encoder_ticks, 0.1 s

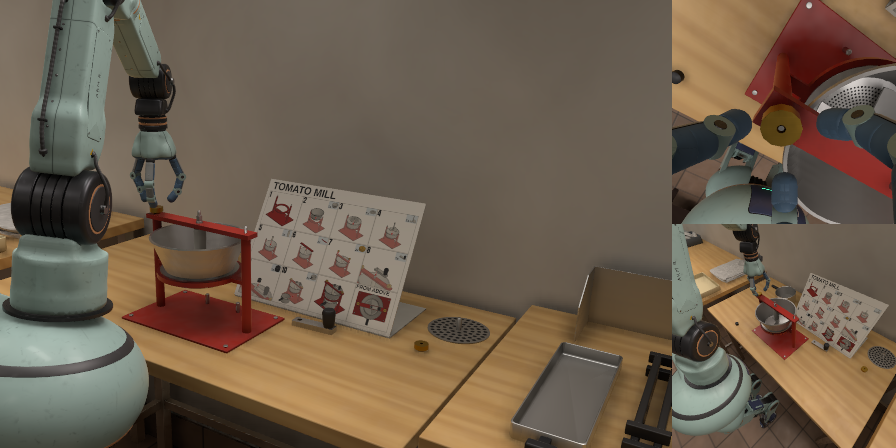R joints -27 3 119 -5 50 117, 330 167 261, 0 0 -100, 5 -100 0, 47, tips 0 -31 146, 28 16 146, -27 16 146. Torso joints 259. Base. Camera -696 -895 616, 83 49 -27, 51 -86 3
1743,2078,3405,1991,2621,3380,47,0,-31,146,28,16,146,-27,16,146,259,0,0,2048

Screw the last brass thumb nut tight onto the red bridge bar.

1786,2006,3456,1973,2605,3263,47,0,-32,146,28,16,147,-27,17,147,259,0,0,2048
